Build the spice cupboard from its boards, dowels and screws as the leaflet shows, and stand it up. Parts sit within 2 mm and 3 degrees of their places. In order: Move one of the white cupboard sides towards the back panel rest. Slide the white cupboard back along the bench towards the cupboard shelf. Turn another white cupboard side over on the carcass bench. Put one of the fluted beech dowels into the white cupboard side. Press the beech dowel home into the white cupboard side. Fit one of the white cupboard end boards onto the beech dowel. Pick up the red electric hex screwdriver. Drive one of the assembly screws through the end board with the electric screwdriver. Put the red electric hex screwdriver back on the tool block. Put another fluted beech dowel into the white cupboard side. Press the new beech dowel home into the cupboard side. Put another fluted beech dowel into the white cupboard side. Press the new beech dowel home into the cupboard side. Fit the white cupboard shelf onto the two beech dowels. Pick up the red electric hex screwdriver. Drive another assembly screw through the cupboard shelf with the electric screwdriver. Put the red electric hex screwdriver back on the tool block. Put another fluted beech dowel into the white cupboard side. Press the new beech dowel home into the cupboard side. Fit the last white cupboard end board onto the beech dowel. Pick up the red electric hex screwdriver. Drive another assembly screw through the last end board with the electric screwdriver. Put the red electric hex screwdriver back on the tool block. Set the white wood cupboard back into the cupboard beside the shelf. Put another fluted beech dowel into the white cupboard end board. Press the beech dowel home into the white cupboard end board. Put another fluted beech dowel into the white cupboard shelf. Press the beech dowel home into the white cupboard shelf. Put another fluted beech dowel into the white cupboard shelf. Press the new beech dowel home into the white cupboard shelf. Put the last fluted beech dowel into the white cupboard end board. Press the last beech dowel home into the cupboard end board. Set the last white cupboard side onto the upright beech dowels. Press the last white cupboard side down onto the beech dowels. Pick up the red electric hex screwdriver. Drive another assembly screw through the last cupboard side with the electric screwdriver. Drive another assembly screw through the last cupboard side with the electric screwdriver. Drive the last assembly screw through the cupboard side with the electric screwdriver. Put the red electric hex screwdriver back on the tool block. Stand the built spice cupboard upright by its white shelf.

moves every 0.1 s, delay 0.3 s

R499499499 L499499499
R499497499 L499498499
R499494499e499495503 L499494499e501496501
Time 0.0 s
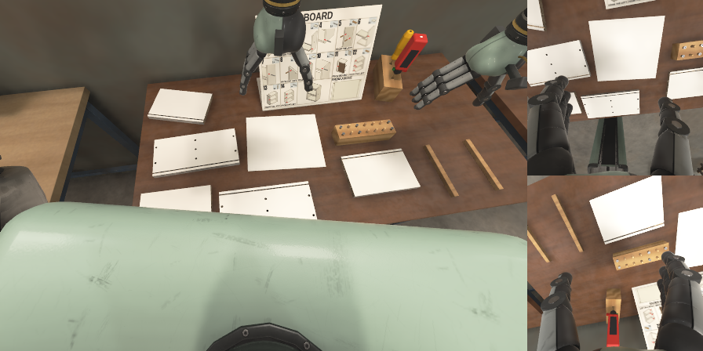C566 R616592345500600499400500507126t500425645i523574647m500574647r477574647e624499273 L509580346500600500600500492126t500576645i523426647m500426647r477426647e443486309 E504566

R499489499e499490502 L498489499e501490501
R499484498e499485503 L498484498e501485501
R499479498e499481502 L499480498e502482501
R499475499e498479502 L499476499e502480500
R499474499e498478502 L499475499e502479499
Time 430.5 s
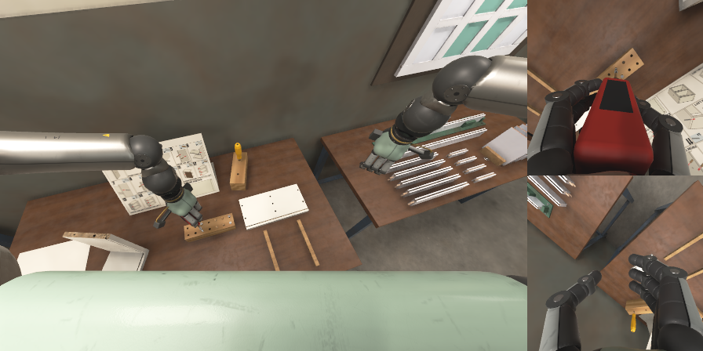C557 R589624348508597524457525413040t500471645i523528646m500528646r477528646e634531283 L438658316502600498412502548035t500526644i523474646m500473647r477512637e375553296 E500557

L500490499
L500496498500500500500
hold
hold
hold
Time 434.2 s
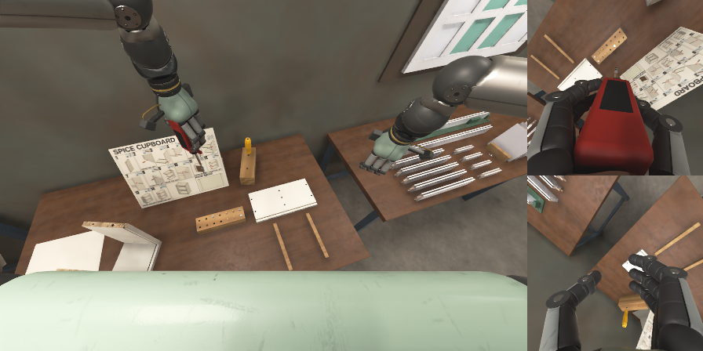C558 R589624348508597524457525413040t500471645i523528646m500528646r477528646e634531282 L451598347502600498412502548035t500526644i523474646m500473647r477512637e395508300 E500557

B463548502
B461551502
B458553503
B457555503
B456556503
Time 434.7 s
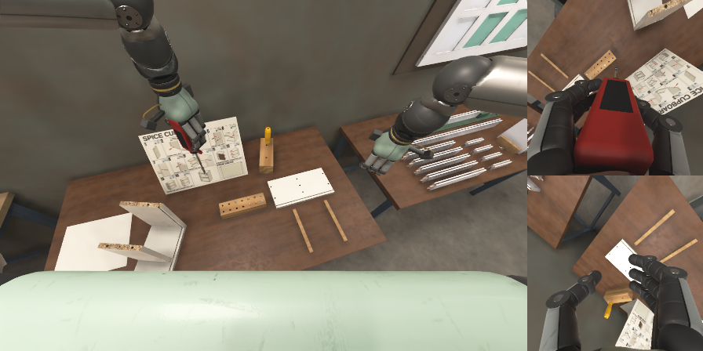C558 R589624348507597524457525413040t500471645i523528646m500528646r477528646e634531282 L451598347501600498412502548035t500526644i523474646m500473647r477512637e395508300 E500557

B456557503
B455558504
B456557503
B456556503
B457555503
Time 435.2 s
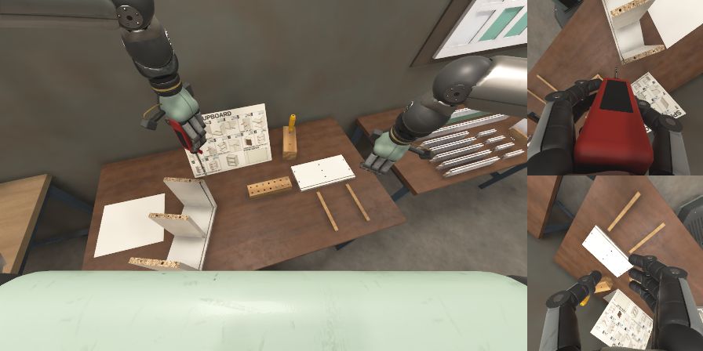C558 R589624348507597524457525413040t500471645i523528646m500528646r477528646e634531282 L451598348501600498412502548035t500526644i523474646m500473647r477512637e396508301 E500557

B458554503
B459553503
B461550503
B463547503
B466543502
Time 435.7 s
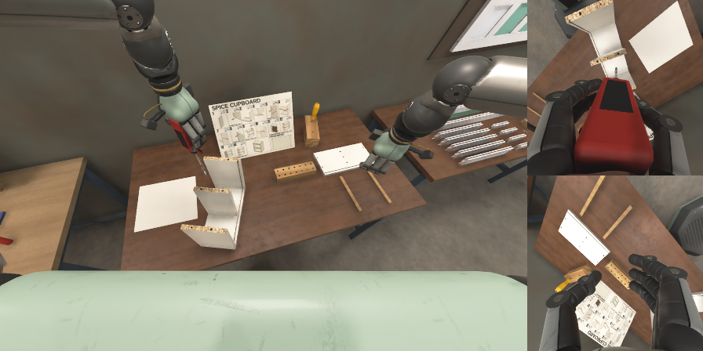C558 R589624348508597524457525413040t500471645i523528646m500528646r477528646e634531283 L452598348502600498412502548035t500526644i523474646m500473647r477512637e396508301 E500557

B469541502
B472537502
Lt500464483i500527490m500531487 B475532502
B478527502
B482524501
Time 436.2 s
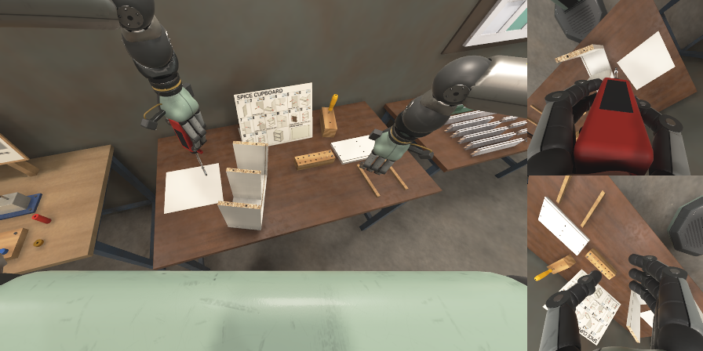C557 R589624348508597524457525413040t500471645i523528646m500528646r477528646e635531283 L452598348502600498412502548035t500526644i523474646m500473647r477512637e396508302 E500557

B486519501
B490513501
B493508501
hold
hold
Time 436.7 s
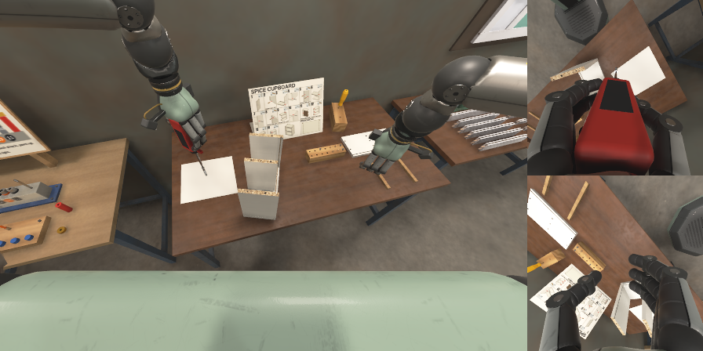C557 R589624348508597524457525413040t500471645i523528646m500528646r477528646e635531284 L452598348502600498412502548035t500526644i523474646m500473647r477512637e397508302 E500557

hold
hold
hold
hold
hold
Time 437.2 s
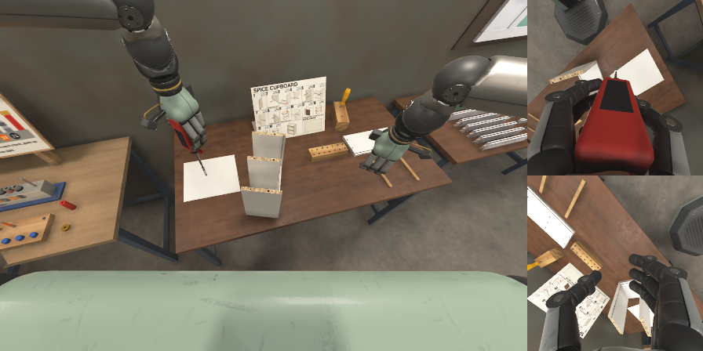C558 R589624348508597524457525413040t500471645i523528646m500528646r477528646e634531283 L452598348502600498412502548035t500526644i523474646m500473647r477512637e396508301 E500557

hold
hold
hold
R500501499 L500500499
R499505498e499507502 L499505498e502507501
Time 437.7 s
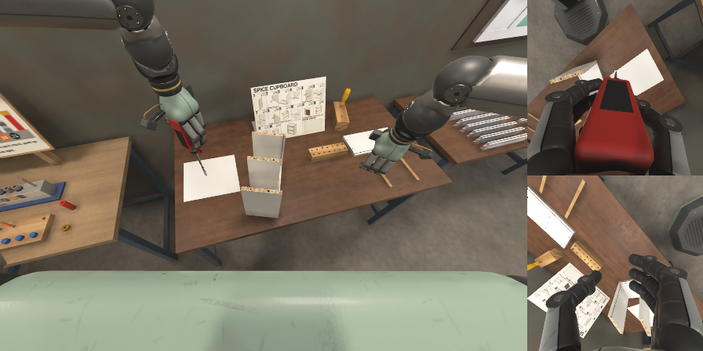C558 R589624348508597524457525413040t500471645i523528646m500528646r477528646e634531283 L452598348502600498412502548035t500526644i523474646m500473647r477512637e396508301 E500557

R499512498e499514502 L499512498e501515501
R499519498e499520502 L499518498e501520502
R500525499e499522503 L499523499e501522503
R500523499e498521503 L499523499e502522502
R500520499e498520502 L500520499e502521501
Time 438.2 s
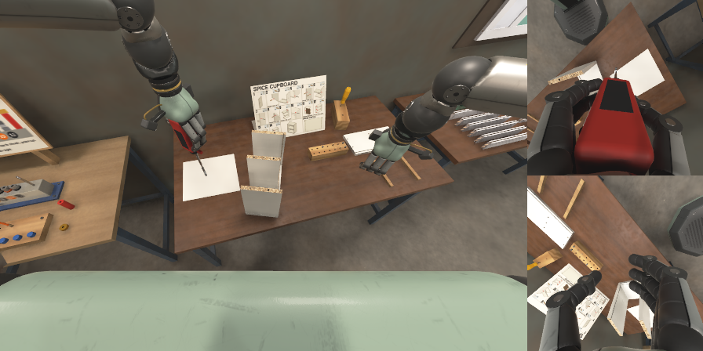C558 R589624348508597524457525413040t500471645i523528646m500528646r477528646e634531283 L451598348502600498412502548035t500526644i523474646m500473647r477512637e396508301 E500557

R499520499e499521502 L500519498e502522501
R499521498e499523502 L499520498e501522502
R499518499e499520502 L499518498e501520501
R500519499e499519502 L500518499e502520501
R500520499e499520502 L500519499e502521501
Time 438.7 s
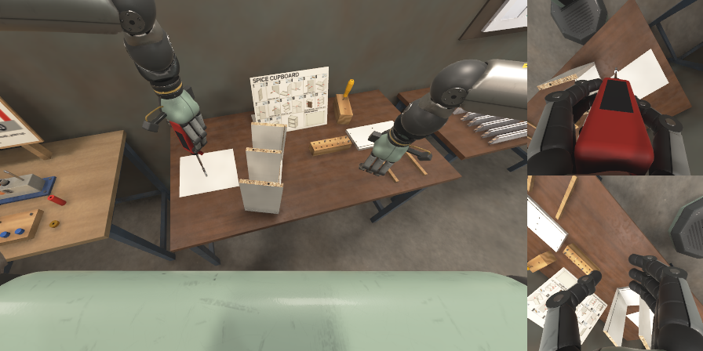C558 R589625348508597524457525413040t500471645i523528646m500528646r477528646e634531283 L452599348502600498412502548035t500526644i523474646m500473647r477512637e396508301 E500557

R499519499e499521502 L499519499e502521501
R499516499e499520501 L499516498e502519500
R499510498e499515501 L499509498e502514499
hold
hold
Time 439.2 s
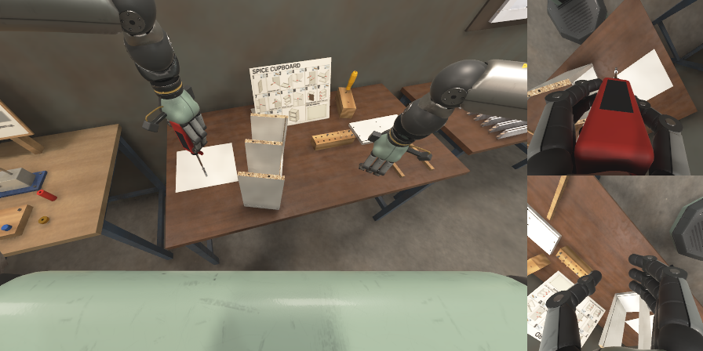C558 R589625348508597524457525413040t500471645i523528646m500528646r477528646e634532283 L451599348502600498412502548035t500526644i523474646m500473647r477512637e396508301 E500557

R500499499
R500500499
L500499499
R497497498 L500501498500499499500
R489491497 L500510496499495495500
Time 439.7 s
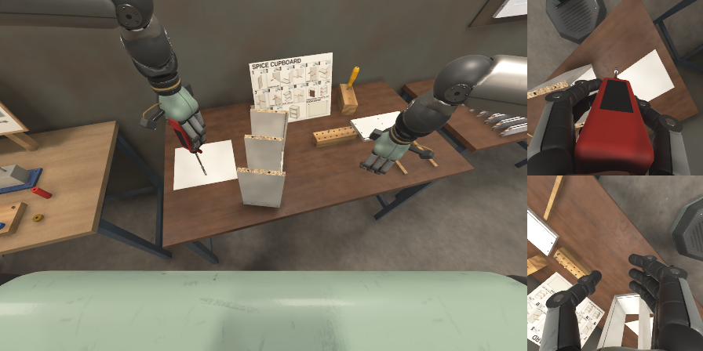C558 R589624348508597524457525413040t500471645i523528646m500528646r477528646e634531283 L451597348502600498412502548035t500526644i523474646m500473647r477512637e396507301 E500557

R477482496 L499520493498490490500
R463473495 L498530491497486485500
R452468493499499500500e475474524 L498536490496484482500
R444471492497496500500e464463527 L499538489494483482500
R441477492496494500500e457463529 L500533490494485483500
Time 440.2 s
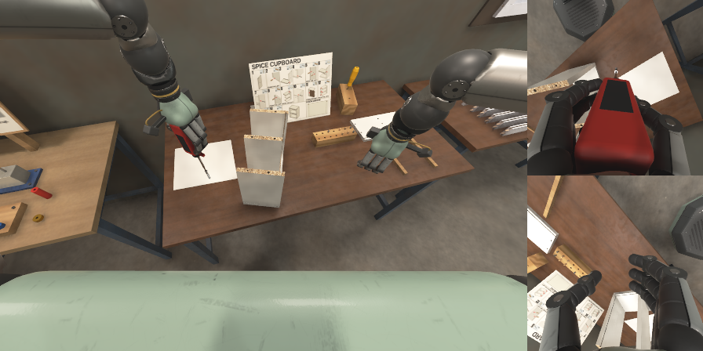C558 R584620347507597524457525413040t500471645i523528646m500528646r477528646e631529285 L452602347509600497409510541035t500526644i523474646m500473647r477512637e390512300 E500557

R440485492494493500500e454475532 L501524492496489487500
R438492491492491501500e452484533 L501515494497493492500
R439497491491489501500e452491531 L501506497
R438499492492488502500e451496528 L501500499500499499500
R437501492492489502500e450499525 L501498499
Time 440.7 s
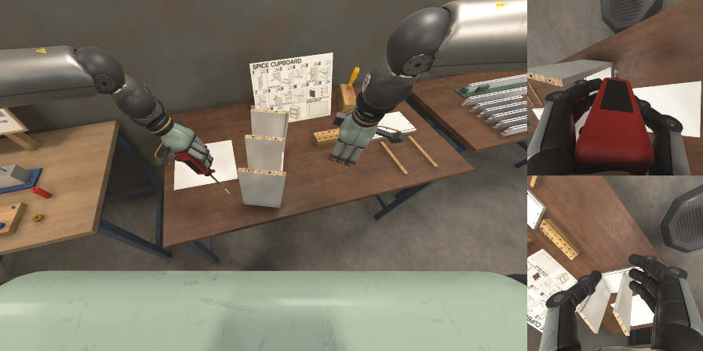C558 R555607344506598519464520409040t500471645i523528646m500528646r477528646e613512299 L453621342540592495409540513035t500526644i523474646m500473647r477512637e376532293 E500557

R436502491493490502500e448502523 L501498498500500500500
R436505490494492502500e447504520
R440508491496494502500
R445511492498496502500
R452512492499498501500
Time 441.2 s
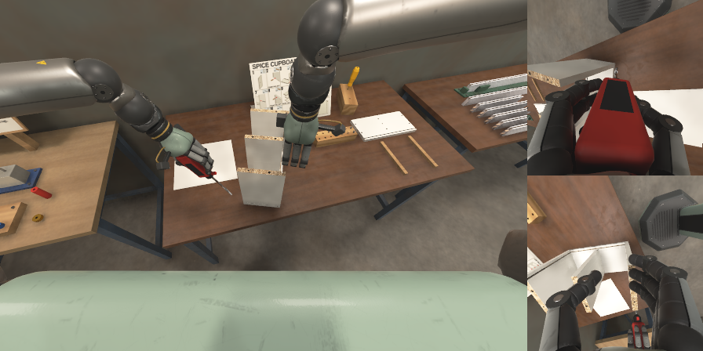C558 R520607339502600505483505402040t500471645i523528646m500528646r477528646e585509314 L453623342543590494410543510035t500526644i523474646m500473647r477512637e374534291 E500557

R467509494
R481505496500500501500
R494502498
R500500498
hold
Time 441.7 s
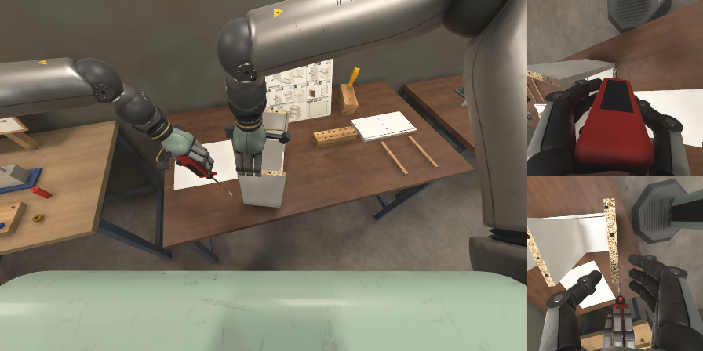C558 R493612335501600500490500401040t500471645i523528646m500528646r477528646e561514320 L454623341543590494410543510035t500526644i523474646m500473647r477512637e375534292 E500557

R501499499 Lt500464484
L500498499
hold
R503500499
L502498499
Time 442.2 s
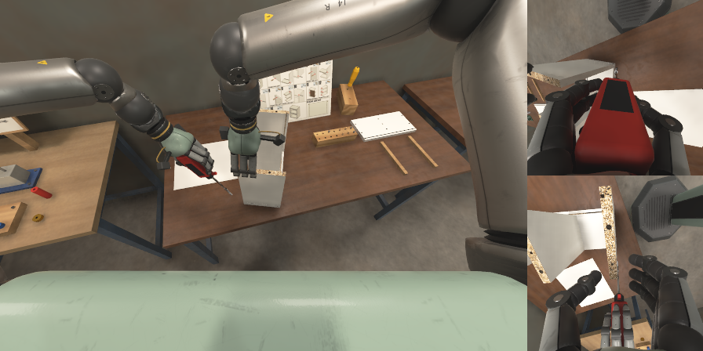C558 R490613335500600500490500401040t500471645i523528646m500528646r477528646e559514320 L454623342543590494410543511035t500526644i523474646m500473647r477512637e374534292 E500557

R503499499
hold
R501499499
hold
R501504500
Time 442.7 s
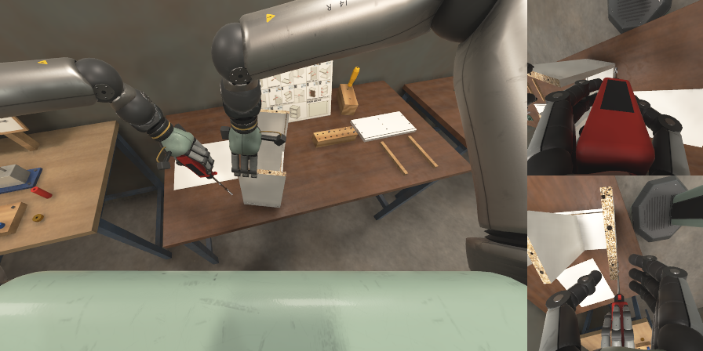C558 R491613335500600500490500401040t500471645i523528646m500528646r477528646e559515320 L454623342543590494410543510035t500526644i523474646m500473647r477512637e375534292 E500557

R501512501
R500520501500501500500
R500525501
R501528500
R501530499e492516505
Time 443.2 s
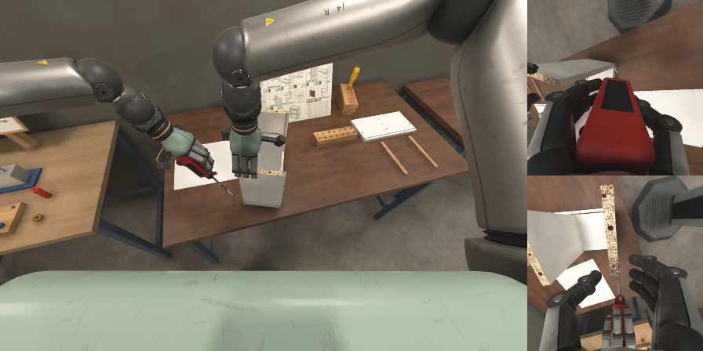C558 R491616336500600500490500401040t500471645i523528646m500528646r477528646e559516321 L454623342543590494410543511035t500526644i523474646m500473647r477512637e375534292 E500557

R501530499
R502530499
R502526499
R501519499
R501511499
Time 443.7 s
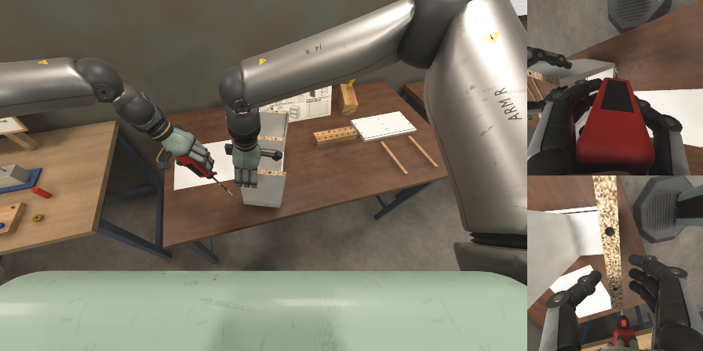C558 R490631337500600500489500401040t500471645i523528646m500528646r477528646e556525324 L454623342543590494410543511035t500526644i523474646m500473647r477512637e375534292 E500557

hold
R501500498
hold
hold
Rt500504500i500497500m500497500r500497500
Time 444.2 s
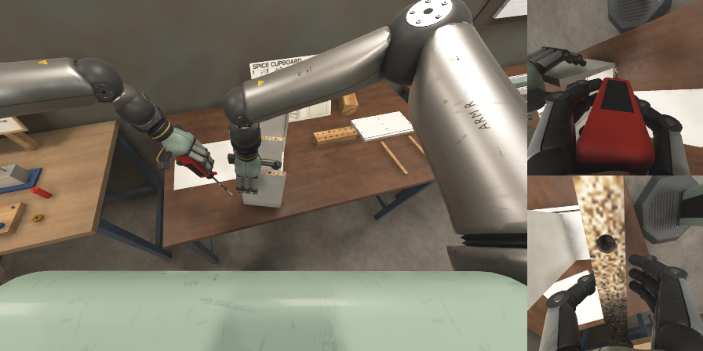C558 R491641337500600500489500401040t500471645i523528646m500528646r477528646e554531325 L454623342543590494410543510035t500526644i523474646m500473647r477512637e375534292 E500557

R501499499500500499500t500505500i500496500m500496500r500495500
Rm500496500
Rt500505500i500496500m500496500r500495500
Rt500505500i500496500m500496500r500495500
Ri500496500m500496500
